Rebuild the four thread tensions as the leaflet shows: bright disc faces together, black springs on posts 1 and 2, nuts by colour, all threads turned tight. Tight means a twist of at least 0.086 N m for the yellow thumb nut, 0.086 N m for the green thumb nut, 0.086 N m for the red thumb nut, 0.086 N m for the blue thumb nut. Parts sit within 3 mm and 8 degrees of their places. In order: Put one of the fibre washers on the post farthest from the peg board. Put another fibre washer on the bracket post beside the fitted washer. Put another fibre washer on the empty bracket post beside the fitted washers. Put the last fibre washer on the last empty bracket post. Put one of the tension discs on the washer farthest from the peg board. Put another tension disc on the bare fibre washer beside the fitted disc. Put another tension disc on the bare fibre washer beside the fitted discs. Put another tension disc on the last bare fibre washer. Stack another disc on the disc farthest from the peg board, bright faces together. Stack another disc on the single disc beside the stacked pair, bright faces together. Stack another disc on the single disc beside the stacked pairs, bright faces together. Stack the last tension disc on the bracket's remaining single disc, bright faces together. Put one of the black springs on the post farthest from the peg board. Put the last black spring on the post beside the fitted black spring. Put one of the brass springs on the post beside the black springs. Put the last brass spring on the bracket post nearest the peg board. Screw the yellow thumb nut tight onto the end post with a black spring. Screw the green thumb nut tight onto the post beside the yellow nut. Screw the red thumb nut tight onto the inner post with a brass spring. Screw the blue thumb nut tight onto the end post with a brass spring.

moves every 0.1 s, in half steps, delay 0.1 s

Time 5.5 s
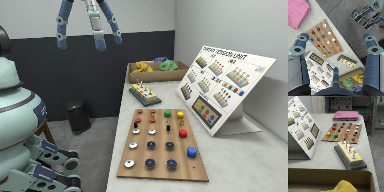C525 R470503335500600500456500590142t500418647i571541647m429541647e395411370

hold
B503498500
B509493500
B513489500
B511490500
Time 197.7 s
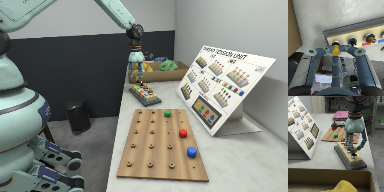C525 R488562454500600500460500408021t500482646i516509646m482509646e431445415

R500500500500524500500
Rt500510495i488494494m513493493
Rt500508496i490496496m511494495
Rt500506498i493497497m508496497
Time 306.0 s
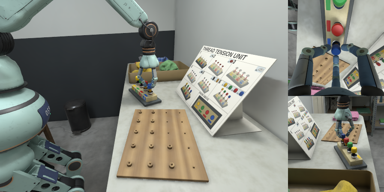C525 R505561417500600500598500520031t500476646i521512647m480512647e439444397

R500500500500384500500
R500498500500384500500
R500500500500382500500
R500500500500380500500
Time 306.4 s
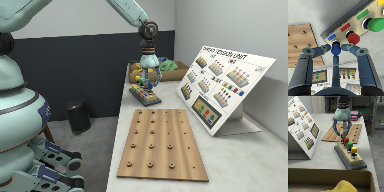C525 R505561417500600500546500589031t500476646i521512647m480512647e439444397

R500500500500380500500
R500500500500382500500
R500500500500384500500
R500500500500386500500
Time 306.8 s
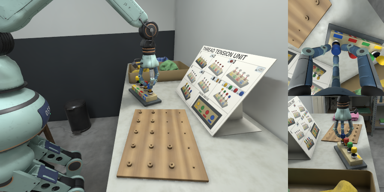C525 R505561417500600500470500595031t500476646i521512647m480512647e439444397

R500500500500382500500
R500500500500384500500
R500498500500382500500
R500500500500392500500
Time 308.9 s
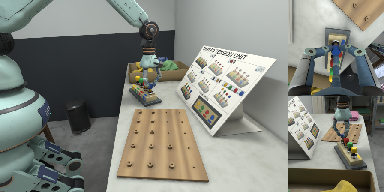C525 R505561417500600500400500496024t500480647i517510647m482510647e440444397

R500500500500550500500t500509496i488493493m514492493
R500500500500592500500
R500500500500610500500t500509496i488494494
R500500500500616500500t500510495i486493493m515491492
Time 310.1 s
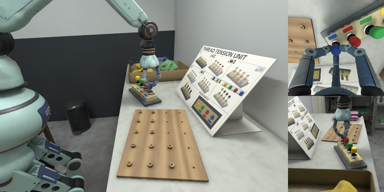C525 R505562417501600500569499572021t500481646i516509646m484510647e439444397

R501500498500614500500
R500500500500616500500
R500500500502616501500
R500500500502618501500
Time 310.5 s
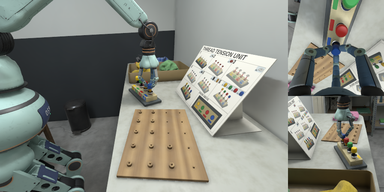C525 R505562417501600500600499504021t500481646i516508646m484510647e439444397

R500500500500618500500
R500500500500620500500
R500500500500618500500
R500500500500616500500t500512494i483493491m516489491
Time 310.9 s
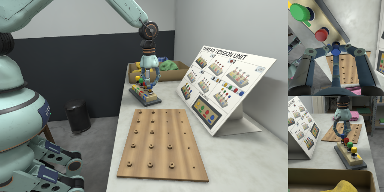C525 R505562417500600500565500424021t500481646i516508646m484510647e440444397

R500500500500614500500
R500500500500616500500
R500500500500616500500
R500500500500618500500
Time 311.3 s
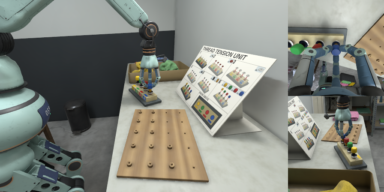C525 R505562417500600500472500404021t500481646i516509646m484509647e440445397

R500500500500616500500
R500500500500608500500
R500500500500566500500
R500500500500522500500
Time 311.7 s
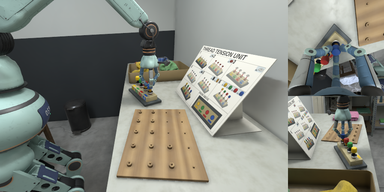C525 R505562417500600500415500447021t500481646i516509646m484509647e440445397

R500500500500504500500t500510496i486494493m513491493
Rt500508496i488496494m511492494
Rt500506497i491497496m508494496
Rt500502499i497499499m503498499
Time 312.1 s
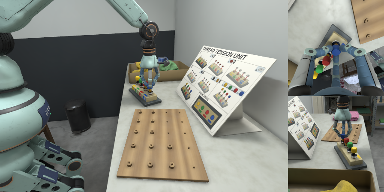C525 R505562417500600500414500449022t500481646i516509646m483509647e440445397

Rt500499500i501500500m500501500
Rt500497500i503501500m498502500
R499500502500490500500t500497500i503502500m497502500
R500500500500450500500i502501500
R500500500500408500500i502501500m498501500
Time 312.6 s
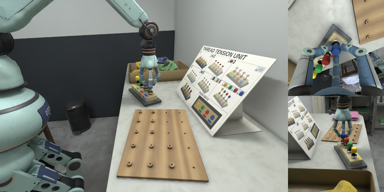C525 R505562417500600500419500442029t500478646i519511646m481511647e440444397

R500500500500388500500
R500500500500384500500t500499500i501501500
R500500500500384500500
R500500500500382500500
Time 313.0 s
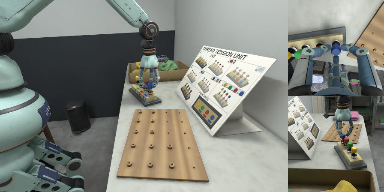C525 R505562417500600500489500401031t500477646i520512647m479512647e440445397

R500500500500382500500
R500500500500384500500
R500500500500384500500
R500500500502382501500
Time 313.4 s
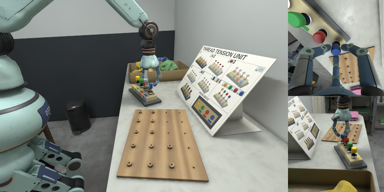C525 R505562417500600499577499437032t500476646i521512647m479512647e439444397

R500500500502382501500
R500500500500386500500
R500500500500382500500
R500500500500384500500
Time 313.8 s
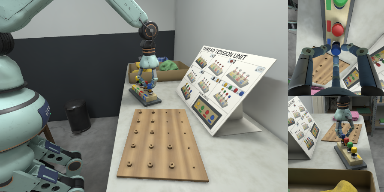C525 R505562417500600500598500521032t500476646i521512647m479512647e439444397

R500500500500384500500
R500500500500384500500
R500500500500384500500
R500500500500384500500
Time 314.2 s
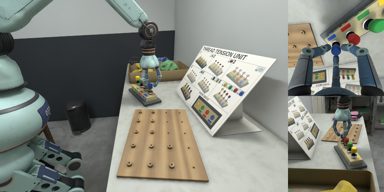C525 R505562417500600500546500589032t500476646i521512647m479512647e439444397

R500500500500382500500
R500500500500382500500
R500500500500386500500
R500500500500384500500
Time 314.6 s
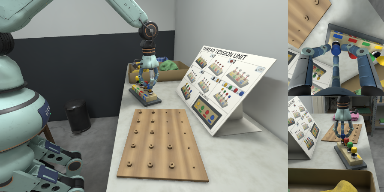C525 R505562417500600500470500595032t500476646i521512647m479512647e439444397

R500500500500382500500
R500500500500382500500
R500500500500384500500
R500500500500390500500
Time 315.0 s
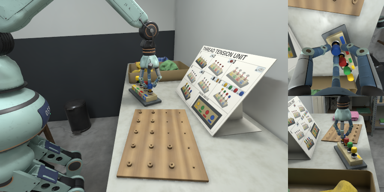C525 R505562417500600500407500537032t500476646i521512647m479512647e440444397

R500500500500432500500
R500500500500478500500
hold
hold
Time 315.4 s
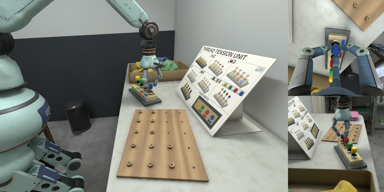C525 R505562417500600500400500496032t500476646i521512647m479512647e440445397

Rt500504500i496498500m505497499
hold
Rt500504500i496497500m505497500
Rt500504500i496497500m499500500
R500500500500502500500t500502500i497498499m503498499
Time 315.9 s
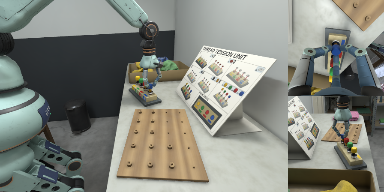C525 R505562417500600500400500496025t500480647i518510647m483510647e440445397

R500500500500510500500t500506497i492495495m509495495
R500500500500550500500t500509495i488493493m513492493
R500500500500592500500i489494494m512493494
R500500500500610500500i488494494m512493494
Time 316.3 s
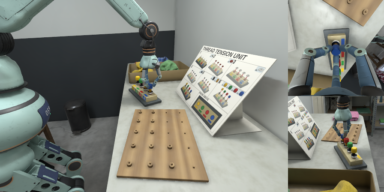C525 R505562417500600500406500533022t500481646i516509646m484510646e440445397

R500498500500614500500t500510496i486494493m513492493
R500498500500616500500t500511495i485493492m515491492
R500500500500616500500i484492492m515490492
R500498500500618500500t500511495
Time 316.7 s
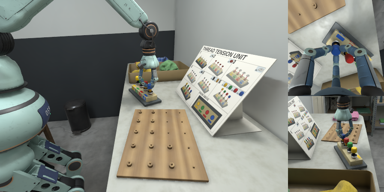C525 R505562417500600500455500589022t500481646i516509646m484510646e440444397

R500498500500618500500
R500500500500618500500
R500500500500616500500
R500498500500618500500
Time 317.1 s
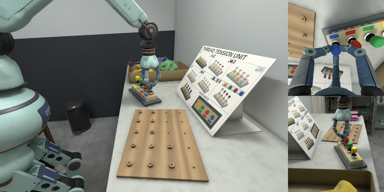C525 R505562417501600500541499591022t500481646i516509646m484509646e439444397

R500498500500616500500
R500500500500616500500
R500500500500616500500
R500498500500616500500
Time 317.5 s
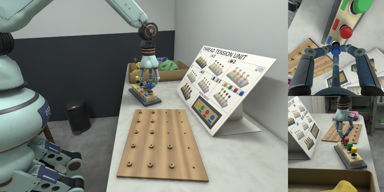C525 R505562417501600500597499525022t500481646i516509646m484509646e439444397

R500500500502618501500
R500500500500616500500
R500498500500616500500
R500500500500616500500
